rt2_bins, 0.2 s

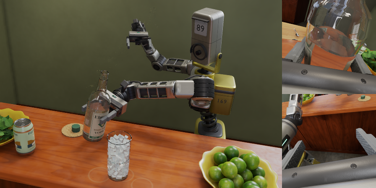R 413 -77 1325, -28 91 -31, 96 29 0, 110. L 425 633 1280, 41 91 -9, 90 -38 21, 78. Camera 107 1495 1816, 16 -88 -44, -98 -20 6

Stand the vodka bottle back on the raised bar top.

0 128 128 128 128 128 128 0 121 121 125 136 150 128 97
